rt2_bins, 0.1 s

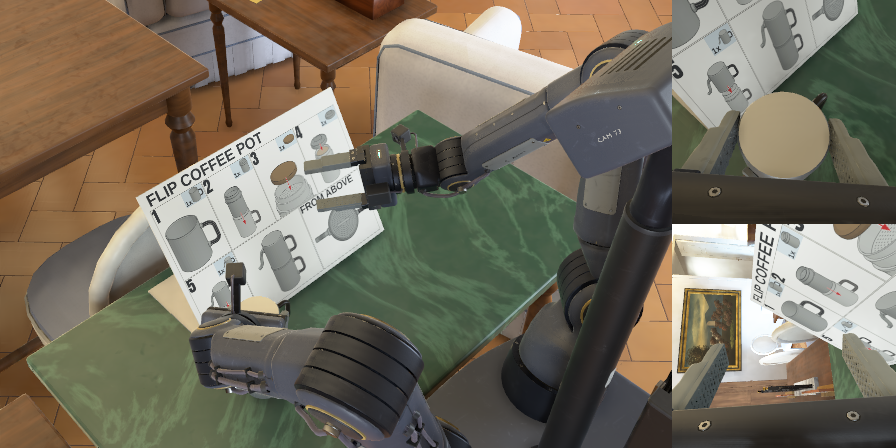R 483 -27 251, 66 73 -19, 0 -25 -97, 93. L 400 177 174, 48 -60 -64, -79 -62 0, 69. Camera -210 614 1121, 50 -49 -71, -70 -72 1

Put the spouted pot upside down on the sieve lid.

0 128 128 128 128 128 128 40 128 128 123 128 128 128 118
